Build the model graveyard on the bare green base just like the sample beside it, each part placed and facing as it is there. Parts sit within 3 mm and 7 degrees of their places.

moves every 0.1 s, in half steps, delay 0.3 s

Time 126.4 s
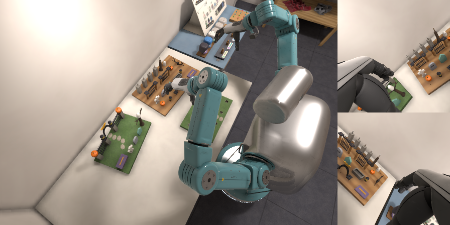C562 R573662432500600500415500553096t515488623i521606624m504606625e648652448 L511654350500600500585500447096t515512623i521394624m504394625e520637272

hold
B500500504
B500498514
B500497528
B500495542
B501494554
B501493563
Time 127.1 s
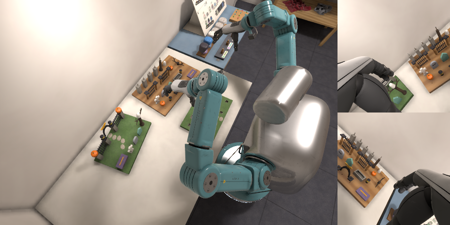C562 R568662430500600500413500550096t515488623i521606624m504606625e643652449 L510654345500600500587500450096t515512623i521394624m504394625e522637267

B501493569
B500493573
B501492574
B501492571
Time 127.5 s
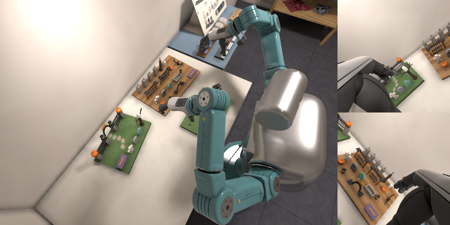C562 R546662414500600500405500530096t515488623i521606624m504606625e618652449 L506654319500600500595500470096t515512623i521394624m504394625e533637248

B501493566
B500494558
B500495548
B500496536
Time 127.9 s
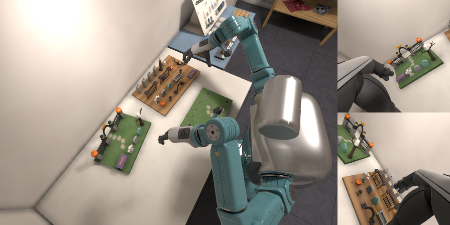C562 R527662394500600500400500510096t515488623i521606624m504606625e590652444 L508654293500600500600500490096t515512623i521394624m504394625e549637229

B500498522
hold
hold
hold
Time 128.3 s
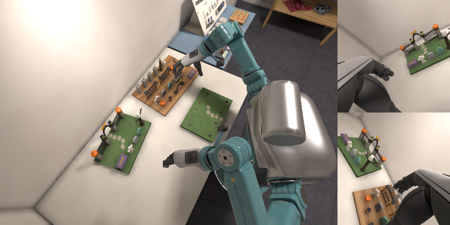C562 R520662384500600500400500500096t515488623i521606624m504606625e576652438 L511654282500600500600500500096t515512623i521394624m504394625e560637220

hold
hold
R491502516500506500500t500503501i500497501m500497500
R481504537500512500500t500508501i500492501m500491500
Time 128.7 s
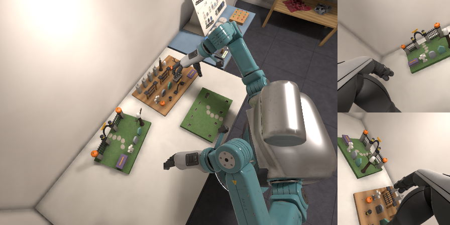C562 R520662384500600500400500501096t515488623i521606624m504606625e576652438 L511654282500600500600500499096t515512623i521394624m504394625e560637220

R468508560500520500500t500512501i500489501m500488500
R457510577500526500500t500512500i500488500m500488500
R451510590500532500500t500511500i500489500m500488500
R448510595500534500500t500512500i500489500m500488500
